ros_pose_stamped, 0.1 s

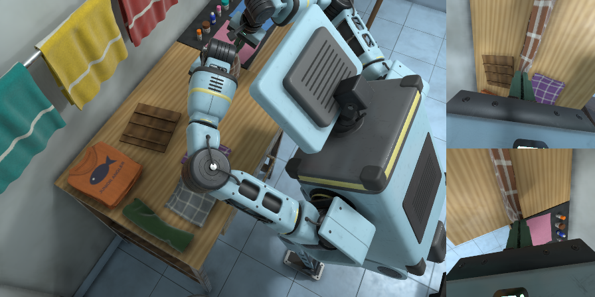R 585 -181 977, 34 0 -94, 94 0 34, 2. L 587 37 979, 34 -1 -94, -94 0 -34, 2. Base. Camera 180 563 1811, 26 -40 -88, -86 -51 -2
right_pose: {position: {x: 0.5853, y: -0.1806, z: 0.9768}, orientation: {x: 0.697, y: 0.696, z: 0.120, w: 0.122}}
right_gripper: {position: 0.0025}
left_pose: {position: {x: 0.5870, y: 0.0373, z: 0.9791}, orientation: {x: -0.694, y: 0.698, z: -0.125, w: 0.121}}
left_gripper: {position: 0.0024}
base: {forward: 0.0000, left: 0.0000, turn_left: 0.000}

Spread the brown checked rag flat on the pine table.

right_pose: {position: {x: 0.5521, y: -0.1810, z: 0.9471}, orientation: {x: 0.699, y: 0.698, z: 0.108, w: 0.110}}
right_gripper: {position: 0.0045}
left_pose: {position: {x: 0.5537, y: 0.0372, z: 0.9487}, orientation: {x: -0.698, y: 0.699, z: -0.113, w: 0.109}}
left_gripper: {position: 0.0034}
